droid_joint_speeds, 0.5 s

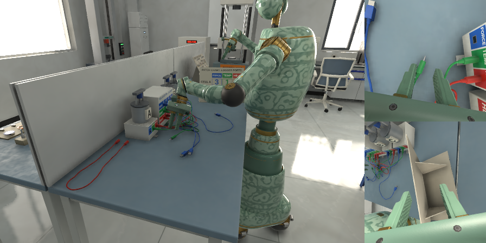R joints -15 68 51 106 -111 121 141, 353 -458 314, 35 55 -75, 26 -83 -49, 50. L joints 45 53 -53 100 79 -119 149, 469 406 63, 14 39 -91, 95 -31 1, 30. Torso joints 385. Base. Camera 148 1287 499, 27 -87 -40, -95 -30 1

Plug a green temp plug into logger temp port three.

[0.00, 0.00, 0.00, 0.00, 0.00, 0.00, 0.00, 0.54, -0.02, 0.01, 0.01, -0.02, -0.02, 0.07, -0.08, 0.78, 0.000, 0.000, 0.000, 0.000]
